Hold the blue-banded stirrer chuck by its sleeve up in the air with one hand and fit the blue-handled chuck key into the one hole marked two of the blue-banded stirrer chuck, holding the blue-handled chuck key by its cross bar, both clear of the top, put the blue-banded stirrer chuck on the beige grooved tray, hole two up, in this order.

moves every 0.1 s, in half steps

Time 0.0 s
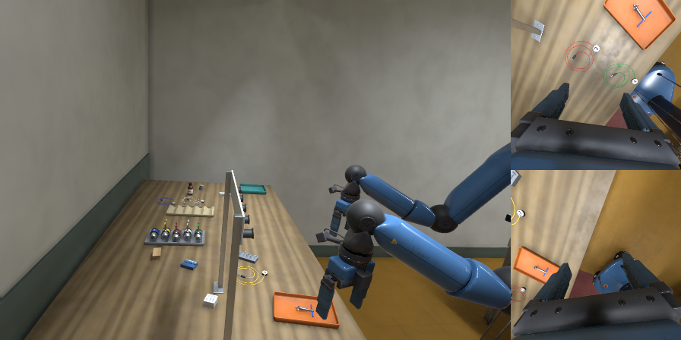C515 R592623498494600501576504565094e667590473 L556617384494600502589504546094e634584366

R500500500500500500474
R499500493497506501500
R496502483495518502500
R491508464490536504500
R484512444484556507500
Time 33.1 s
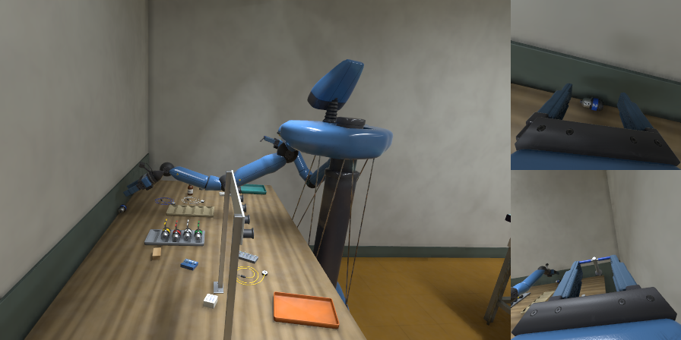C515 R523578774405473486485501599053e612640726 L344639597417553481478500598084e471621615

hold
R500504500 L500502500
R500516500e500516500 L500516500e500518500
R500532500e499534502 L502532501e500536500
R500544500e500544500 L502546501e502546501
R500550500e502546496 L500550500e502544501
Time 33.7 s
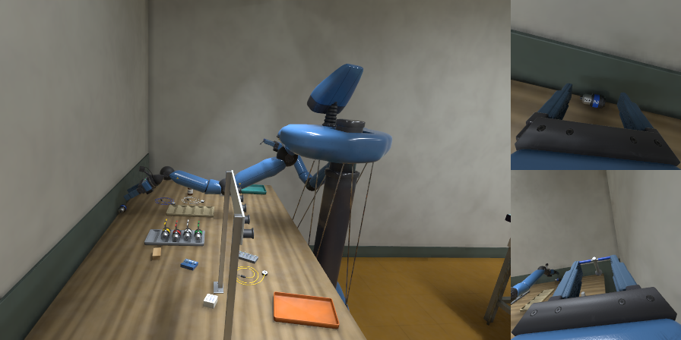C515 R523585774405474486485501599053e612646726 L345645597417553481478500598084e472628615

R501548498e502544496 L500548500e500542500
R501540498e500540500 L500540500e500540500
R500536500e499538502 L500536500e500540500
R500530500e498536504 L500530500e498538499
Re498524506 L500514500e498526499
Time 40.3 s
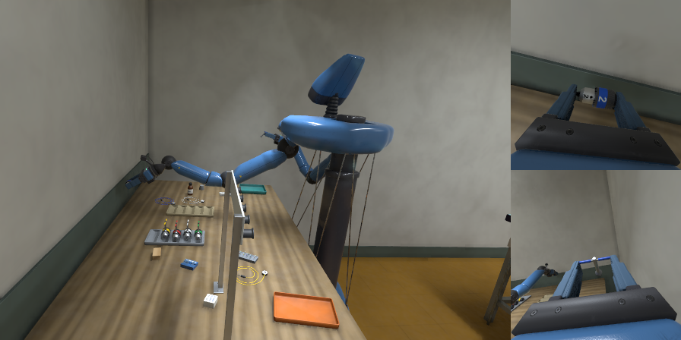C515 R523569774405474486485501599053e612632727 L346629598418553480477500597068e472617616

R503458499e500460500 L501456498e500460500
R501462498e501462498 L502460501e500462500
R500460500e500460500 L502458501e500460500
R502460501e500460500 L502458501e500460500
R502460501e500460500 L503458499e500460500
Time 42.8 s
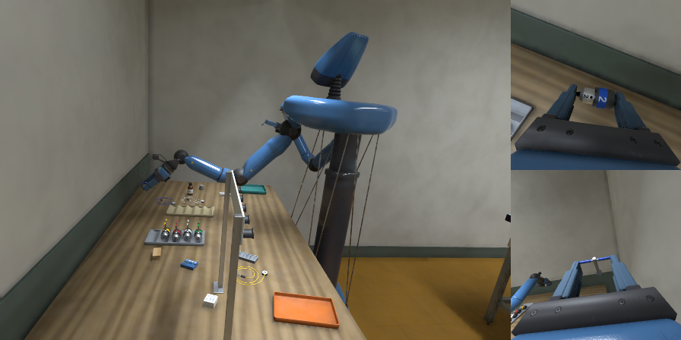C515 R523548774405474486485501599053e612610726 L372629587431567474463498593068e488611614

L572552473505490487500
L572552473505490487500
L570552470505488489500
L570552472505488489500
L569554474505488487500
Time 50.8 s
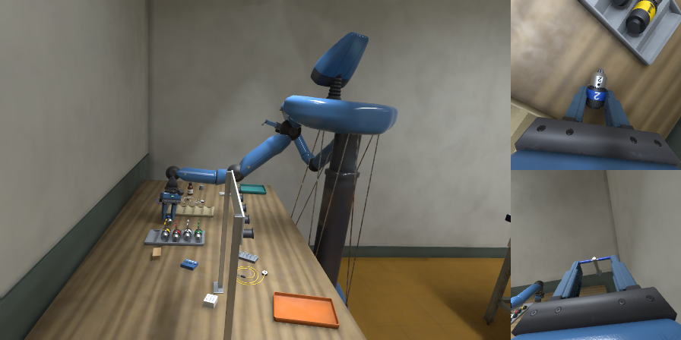C515 R523548774405474485485501599053e612610726 L403664578499594467417481447034e482605611

R488512482506496496500 L502472501
R476522469511492494500 L500452500
R470528457514488493500 L501438503501498503500
R466532451516486492500 L507440516503492508500
R463536448517486490500 L514450534507482514500
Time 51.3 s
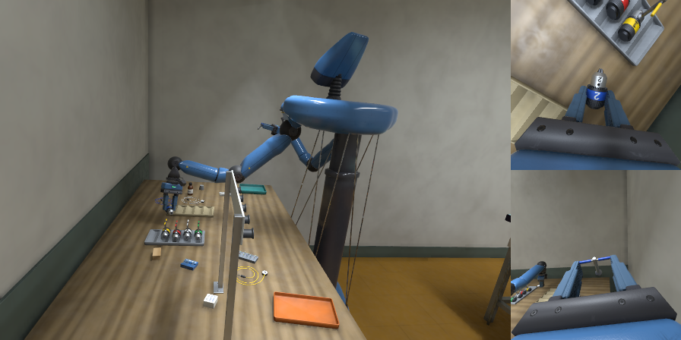C515 R515556763405483473475490596053e609610724 L404651581496595469421478443034e484607612

R462536445517486490500 L523462559513472521500
R463536448519486490500 L531472577517464527500
R463536448519486490500 L533478587524458527500
R463536448517488490500 L534480592527456524500
R463536448517488490500 L536482591530456521500
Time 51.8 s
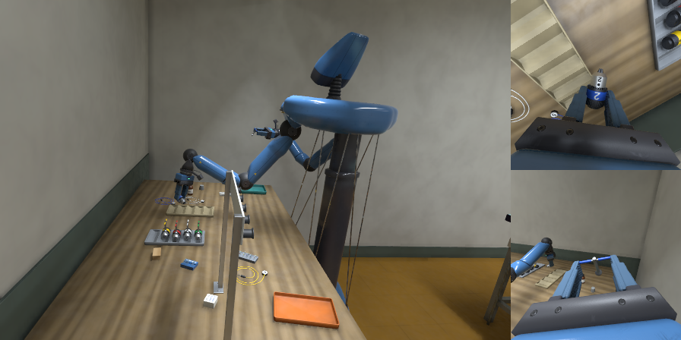C515 R504566748408497460462477589053e603609720 L413644603482597484453477415034e495617618

R463536448517486490500 L536482591533456520500
R463536448517486490500 L536480592534456516500
R465536449519486490500 L536480592537456511500
R465536449518486492500 L536480592538458507500
R465538449516486492500 L538480593537458504500
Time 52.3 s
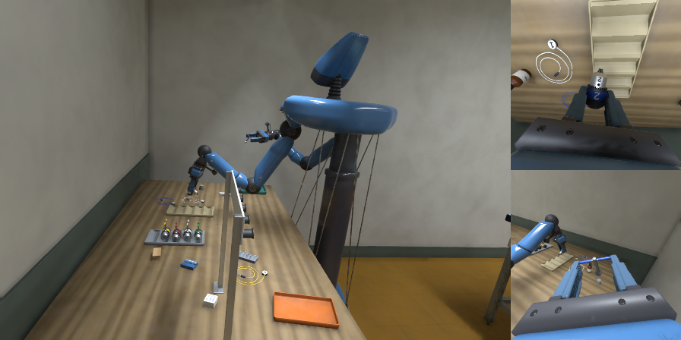C515 R493577734415512449448466578053e596606717 L423639629472596507493505400034e506624623

R465536449517486490500 L538478593539458499500
R465536449517488490500 L538478593541458495500
R465536449519488490500 L540478592541460491500
R465536449519486490500 L540478592541460489500
R464536451517486490500 L539478594541460484500
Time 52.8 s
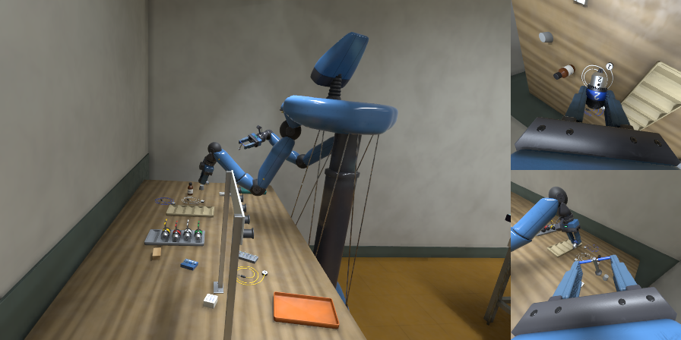C515 R483587720425530441435460564053e588603713 L433633654471591530533539414034e513627627

R464538451517488490500 L539478594541462480500
R464536451519488490500 L540478592538464475500
R464536451519488490500 L540478592537466472500
R466534451517488490500 L541476590536468469500
R466536451516488492500 L541478586533470468500
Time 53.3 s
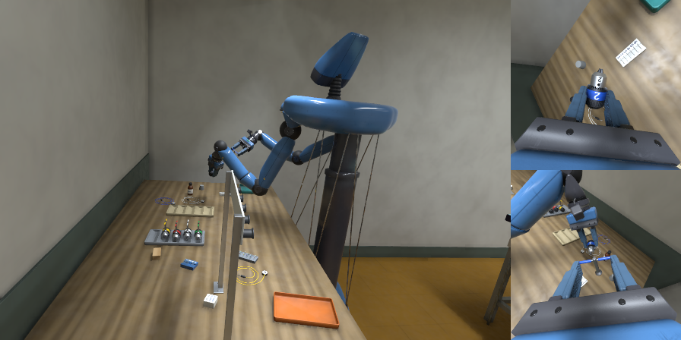C515 R472598706435546439424457548053e579596707 L444627679479583552568550447034e517628631

R463534453514490493500 L534480575526478474500
R462532454510492496500 L526484558516484481500
R462530456505496498500 L516490535509492489500
R464528457 L508494518
R468524461
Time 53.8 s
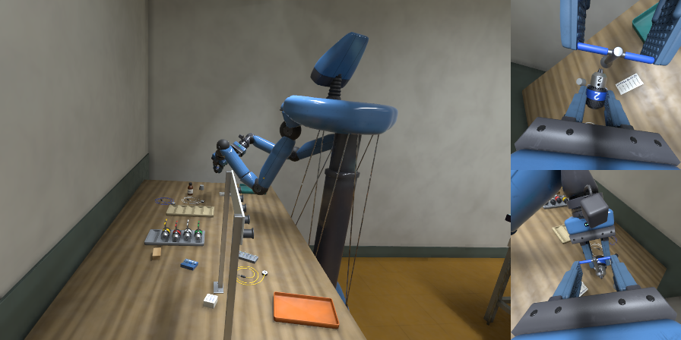C515 R462607694440552439420457541053e571589701 L449625690484580559579546459034e517628634

R474518468
R481510477
R488504487
R497502492 L502498501
hold
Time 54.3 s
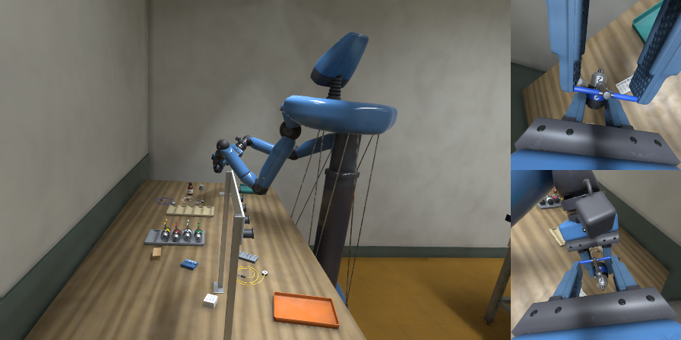C515 R458609689440552439420457542053e569587698 L449625690484579559579546459034e517628634

hold
R500498500
hold
hold
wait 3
R503498499
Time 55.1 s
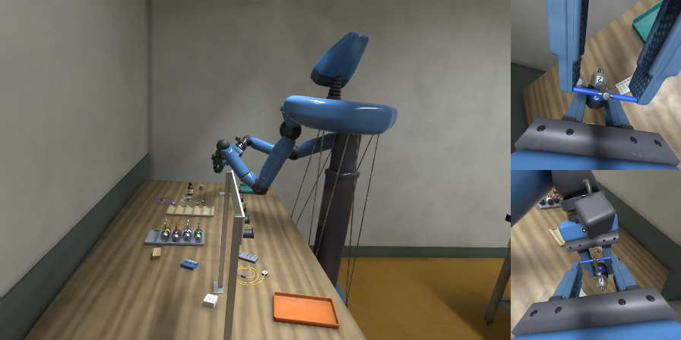C515 R458609689440552439420457542053e568587698 L449625690484579559579546459034e517628634

hold
hold
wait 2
R499500502
R497504503
R497506503
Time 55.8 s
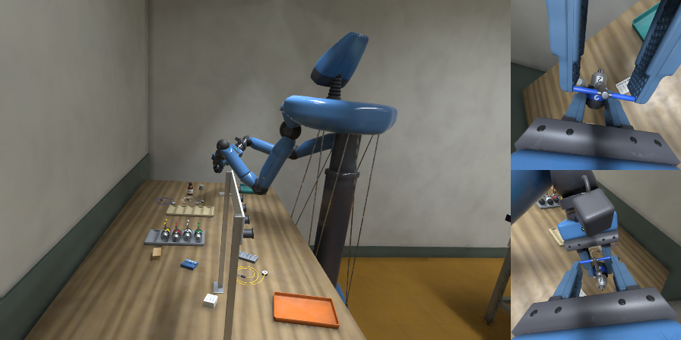C515 R458610689440552439420457542053e568586699 L449625690484579559579546459034e517628634

R498506504501500498500
R498506504
R498506504
R499506502
R499506502
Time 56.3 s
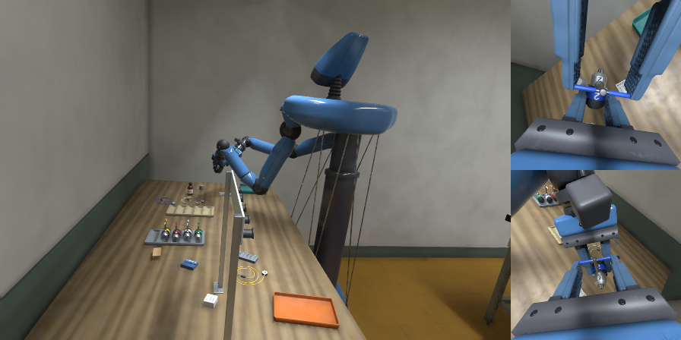C515 R457612690440552439420457542053e567584699 L449625690484580558579546459034e517628634

R499508502
R499506502
L503494499503500499500
hold
hold
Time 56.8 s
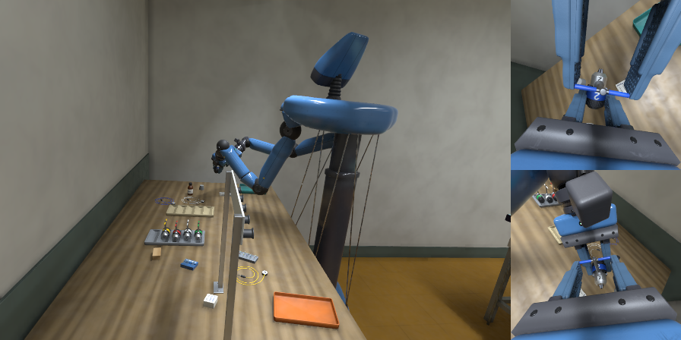C515 R457612690441552439420457541053e567583700 L449626691484580558579546459034e518628634

R499504502499506502500
R500504500498512504500
R500504500498514506500
R500504500496514505500
R500504500496514505500
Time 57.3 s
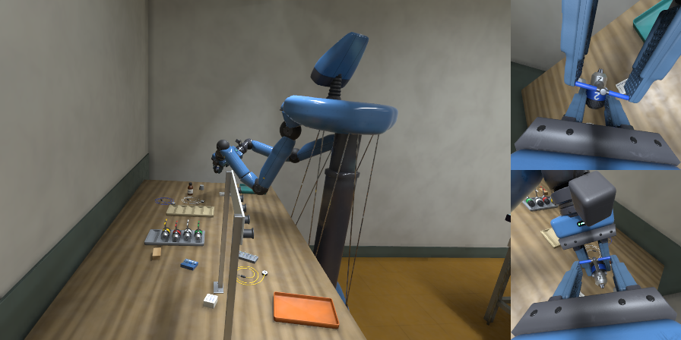C515 R457612690433547443426456551053e571591698 L449626691484580558579546459034e518628634

R500504500498512504500
R500504500499508502500
hold
hold
R499506502
hold
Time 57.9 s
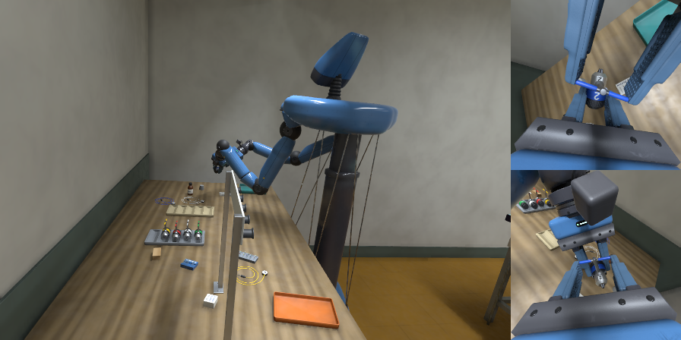C515 R457612690429545446429455554053e573595696 L449626691484580558579546459034e518628634

R498508504
hold
R498508504
hold
hold
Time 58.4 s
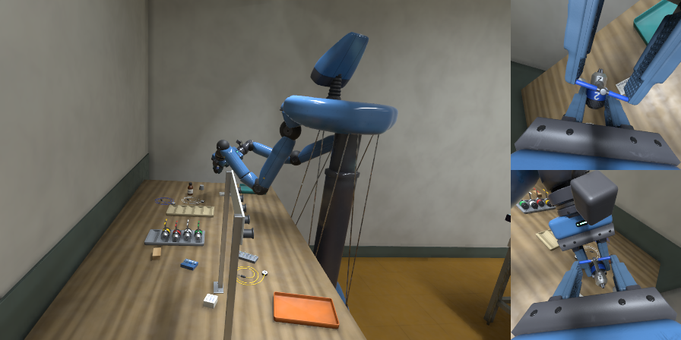C515 R457612691430545445429455554053e573595697 L449626691484580558579546460034e518628634

R500504500502506501500
R502502501499508502500
R500502500498512504500
R500502500496514505500
R500502500496514505500
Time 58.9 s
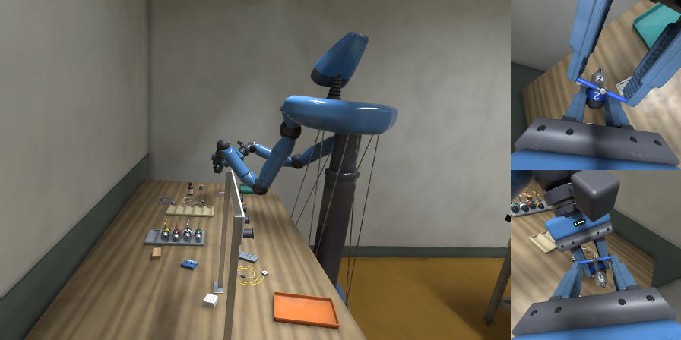C515 R457613691423542451436454562053e576600695 L449625691484579559579546459034e518628634

R500502500496512505500
R501500498498508504500
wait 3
R500500500500500500513
hold
hold
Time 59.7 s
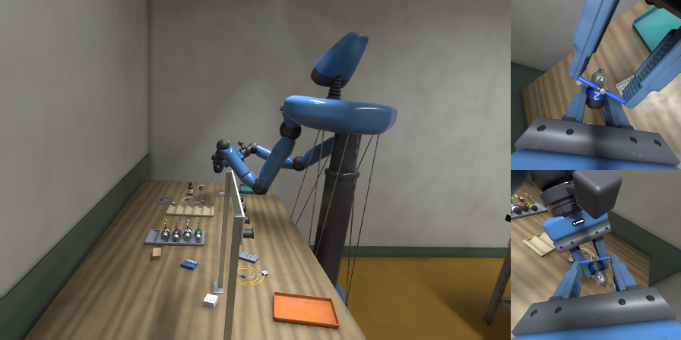C515 R457613690420539454440454565053e579603693 L449625691484579559579546459034e518628634

hold
hold
hold
R506496502
R513494505
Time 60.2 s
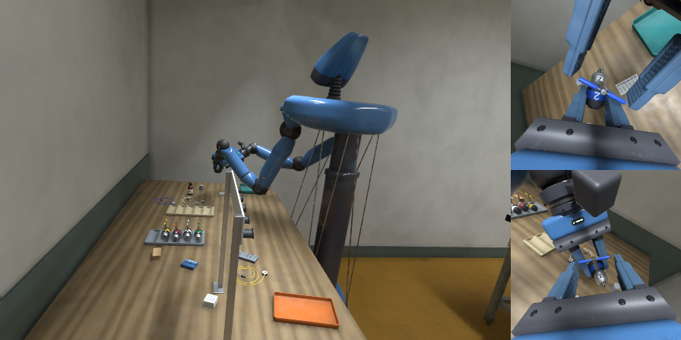C515 R457613691420540454440454565066e579603693 L449625690484579559579546459034e517628634

R525488512 L500498496
R537478520 L497500490500498500500
R549466529 L490504477498494499500
R554458531 L481508456497490497500
R556452532 L474514437496486494500
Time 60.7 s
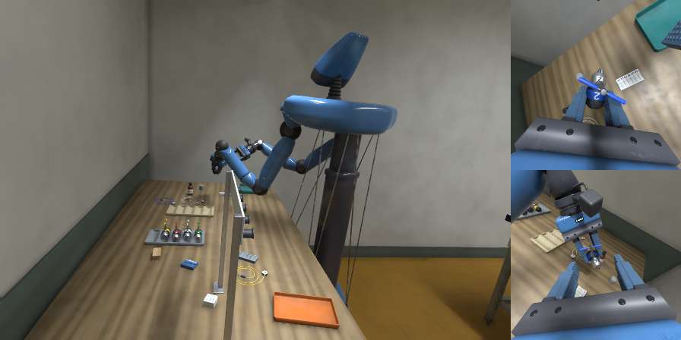C515 R468606697420539455440454565066e585608696 L447626685483580557581544462034e517628632

R555450529 L468518426494482493500
R546456525 L465520421492480493500
R532468517 L465520421492482493500
R520480510 L464520418494482493500
L464520418494480493500
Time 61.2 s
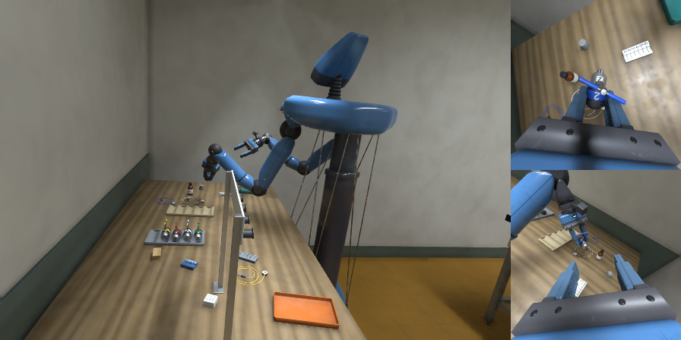C515 R478596703420539455440454565066e589610699 L437632664479585549590536475034e515628627

L466520419492480493500
L466520419492482493500
L466518419494482493500
L465518421494480493500
L465520421492480493500
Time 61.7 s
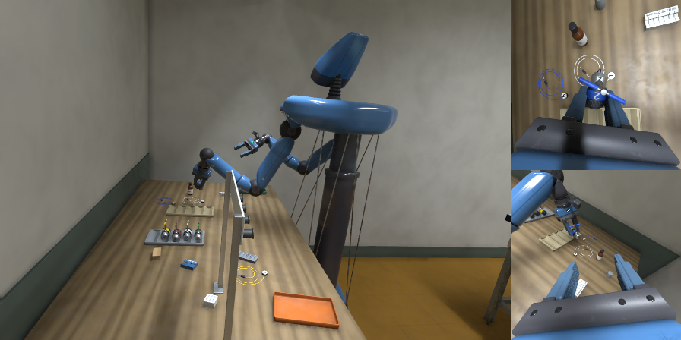C515 R479596703420539454440454565066e589610699 L427639641478589540595528490034e510626621

L466518419492482494500
L466518419493482495500
L466518419494482493500
L467520422495482491500
L469520427495482491500
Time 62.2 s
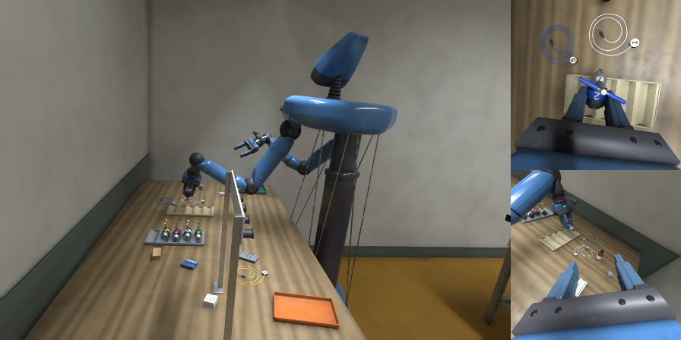C515 R479596703420539454440454565066e589610699 L418645619479593530598521505034e503622614

L476526443494486489500
L485532463497492486500
L492532482500496485500
L498526495502498486500
L502518501502500490500
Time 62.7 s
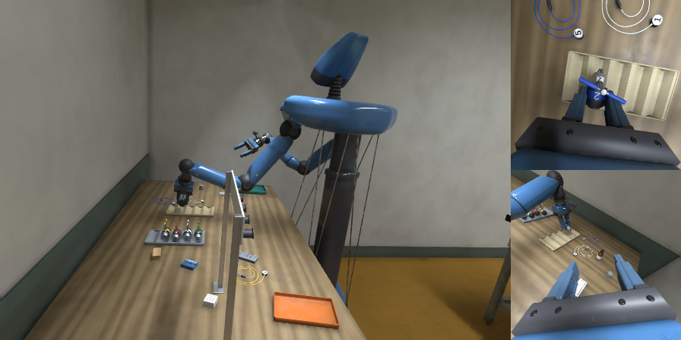C515 R478596703420540454440454565066e589610699 L414654610489596527599508512034e496617611

L502508501500500494500
hold
hold
hold
hold
L502504501
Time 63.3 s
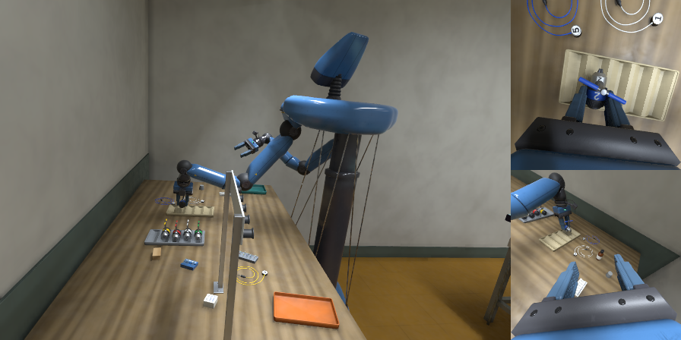C515 R478596703420539454440454565066e589610699 L414655610492596527599505512034e495616611

L501510503501498498500
L498518504502498496500
L498524506502498496500
L498522504
L499516502
